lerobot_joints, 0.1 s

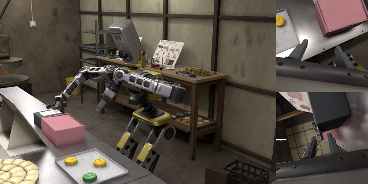R joints 60 79 -91 101 21 41 -39, 461 -245 74, 52 85 -4, -8 0 -100, 30. L joints 104 74 -82 127 -86 72 22, 418 214 195, 47 -33 -82, -57 -82 0, 75. Torso joints 287. Base. Camera 1215 1656 703, -57 -78 -25, -81 59 0
{"right_j1.pos": 60.5, "right_j2.pos": 79.2, "right_j3.pos": -91.1, "right_j4.pos": 101.1, "right_j5.pos": 21.0, "right_j6.pos": 41.1, "right_j7.pos": -38.8, "right_grip.pos": 27, "left_j1.pos": 104.0, "left_j2.pos": 73.6, "left_j3.pos": -81.9, "left_j4.pos": 127.3, "left_j5.pos": -86.0, "left_j6.pos": 71.6, "left_j7.pos": 21.6, "left_grip.pos": 68, "t1.pos": 286.7, "forward.pos": 0.0, "left.pos": 0.0, "turn_left.pos": 0.0}

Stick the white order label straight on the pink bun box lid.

{"right_j1.pos": 60.3, "right_j2.pos": 78.8, "right_j3.pos": -90.9, "right_j4.pos": 100.8, "right_j5.pos": 21.2, "right_j6.pos": 41.1, "right_j7.pos": -39.2, "right_grip.pos": 27, "left_j1.pos": 104.0, "left_j2.pos": 73.6, "left_j3.pos": -81.9, "left_j4.pos": 127.3, "left_j5.pos": -86.0, "left_j6.pos": 71.6, "left_j7.pos": 21.6, "left_grip.pos": 68, "t1.pos": 286.7, "forward.pos": 0.0, "left.pos": 0.0, "turn_left.pos": 0.0}
